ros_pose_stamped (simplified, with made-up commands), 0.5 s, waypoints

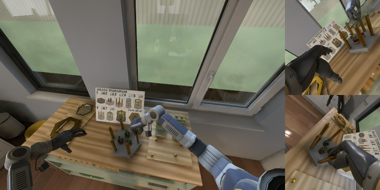R 477 -6 168, 0 -3 -100, 28 96 -3, 5, tips 15 35 124, 25 53 126, 6 56 126, -10 43 56, -22 42 51. L 446 354 174, 26 -22 -94, -72 60 -34, 96, tips 15 12 123, 21 -106 124, 4 -106 125, -13 -107 122, -28 -104 102. Base. Camera 118 -7 803, 75 -7 -65, -9 -100 0
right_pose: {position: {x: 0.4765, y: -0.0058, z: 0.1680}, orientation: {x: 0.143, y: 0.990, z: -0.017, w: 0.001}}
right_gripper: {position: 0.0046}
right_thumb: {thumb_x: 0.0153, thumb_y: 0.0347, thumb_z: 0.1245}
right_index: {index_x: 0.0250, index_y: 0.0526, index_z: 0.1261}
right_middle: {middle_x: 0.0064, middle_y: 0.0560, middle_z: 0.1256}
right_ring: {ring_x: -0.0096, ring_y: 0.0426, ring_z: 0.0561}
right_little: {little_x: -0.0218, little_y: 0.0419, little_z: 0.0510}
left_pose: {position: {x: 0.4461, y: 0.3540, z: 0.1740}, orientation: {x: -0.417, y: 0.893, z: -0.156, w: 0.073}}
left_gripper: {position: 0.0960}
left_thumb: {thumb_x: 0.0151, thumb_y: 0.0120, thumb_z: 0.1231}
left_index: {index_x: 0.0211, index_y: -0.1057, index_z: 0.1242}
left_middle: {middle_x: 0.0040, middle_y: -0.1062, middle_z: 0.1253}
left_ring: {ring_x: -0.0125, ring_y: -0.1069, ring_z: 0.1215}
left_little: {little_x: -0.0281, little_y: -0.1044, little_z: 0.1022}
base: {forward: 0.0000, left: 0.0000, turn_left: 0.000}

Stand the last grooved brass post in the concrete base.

right_pose: {position: {x: 0.4762, y: -0.0098, z: 0.1580}, orientation: {x: 0.143, y: 0.990, z: -0.004, w: 0.001}}
right_gripper: {position: 0.0000}
right_thumb: {thumb_x: 0.0178, thumb_y: 0.0459, thumb_z: 0.1213}
right_index: {index_x: 0.0218, index_y: 0.0448, index_z: 0.1231}
right_middle: {middle_x: 0.0062, middle_y: 0.0509, middle_z: 0.1234}
right_ring: {ring_x: -0.0097, ring_y: 0.0428, ring_z: 0.0559}
right_little: {little_x: -0.0215, little_y: 0.0419, little_z: 0.0512}
left_pose: {position: {x: 0.4459, y: 0.3537, z: 0.1736}, orientation: {x: -0.417, y: 0.893, z: -0.155, w: 0.074}}
base: {forward: -0.0003, left: 0.0002, turn_left: 0.000}
